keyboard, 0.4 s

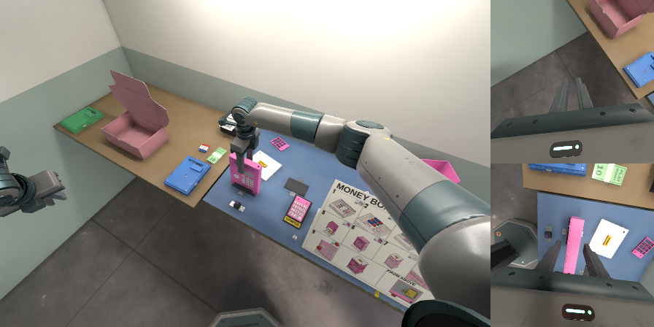R 2 690 555, 0 100 -1, 51 1 86, 57. L -547 566 328, -30 87 40, 80 0 60, 20. Base. Camera 856, 0 78 63, 100 0 0

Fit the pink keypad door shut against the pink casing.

R> f1 x40
